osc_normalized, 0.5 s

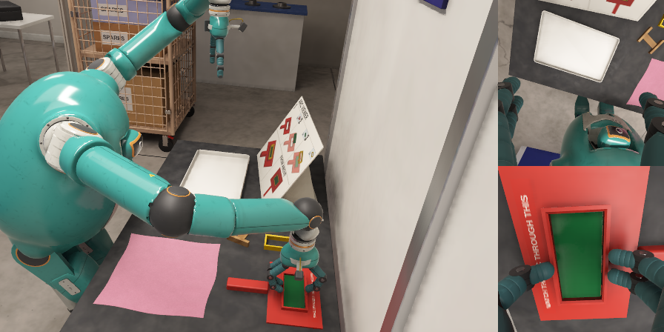R 574 -408 17, 0 1 -100, -97 24 0, 54, tips 0 -36 133, 12 35 135, -12 35 135. L 421 124 423, 0 0 -100, 0 -100 0, 126, tips 0 75 145, 12 -74 147, -12 -74 147. Base. Camera 304 -1091 773, 17 85 -50, 99 -16 6

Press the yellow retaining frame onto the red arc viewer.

[0.001, 0.000, 0.104, 0.000, -0.001, 0.049, 0.14, 0.000, 0.000, 0.000, 0.000, 0.000, 0.000, 0.000, 0.000, 0.000, 0.000, 0.000, 0.000, 0.000, 0.000, 0.000, -1.00, 0.000, 0.000, 0.000, 0.000, 0.000, 0.000, 0.000, 0.000, 0.000, 0.000, 0.000, 0.000]
